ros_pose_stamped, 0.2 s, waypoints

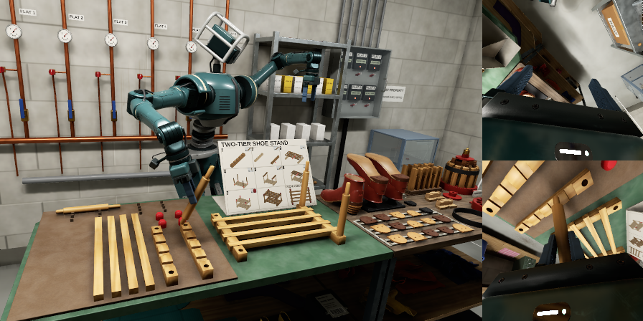R 422 -623 171, 29 20 -94, -54 84 1, 24. L 390 334 417, 0 0 -100, 0 100 0, 110. Base. Camera 1024 -1352 578, -50 82 -28, 84 53 7
right_pose: {position: {x: 0.4221, y: -0.6227, z: 0.1712}, orientation: {x: -0.279, y: 0.944, z: 0.054, w: 0.170}}
right_gripper: {position: 0.0236}
left_pose: {position: {x: 0.3897, y: 0.3345, z: 0.4174}, orientation: {x: -0.001, y: 1.000, z: 0.000, w: 0.001}}
left_gripper: {position: 0.1100}
base: {forward: 0.0000, left: 0.0000, turn_left: 0.000}

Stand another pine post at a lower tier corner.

right_pose: {position: {x: 0.4787, y: -0.6086, z: 0.1734}, orientation: {x: -0.250, y: 0.934, z: 0.068, w: 0.244}}
right_gripper: {position: 0.0000}
left_pose: {position: {x: 0.3899, y: 0.3344, z: 0.4171}, orientation: {x: -0.001, y: 1.000, z: 0.000, w: 0.000}}
base: {forward: 0.0001, left: 0.0001, turn_left: 0.000}
